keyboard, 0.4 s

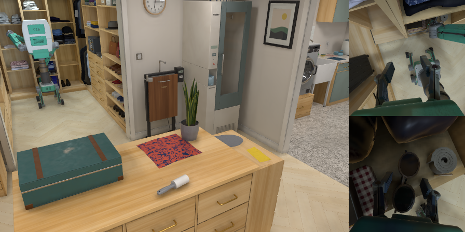R -2619 1449 5508, 4 85 53, 100 0 -7, 66. L -2745 978 5230, -10 98 18, 87 0 50, 62. Base. Camera 1465, 0 40 92, 100 0 0

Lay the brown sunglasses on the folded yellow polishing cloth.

R> x22
